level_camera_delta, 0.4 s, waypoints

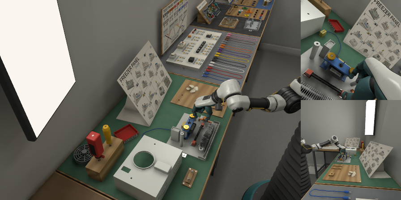R 216 841 860, 0 100 0, -89 0 46, 22, tips 15 19 125, 14 70 125, 7 44 74, -10 40 66, -22 40 59. Base. Camera 927, -2 64 76, 100 3 0

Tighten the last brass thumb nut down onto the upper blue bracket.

R486500496500499500506t500500500i500513501m500500499r500500500l500500500 B500500500
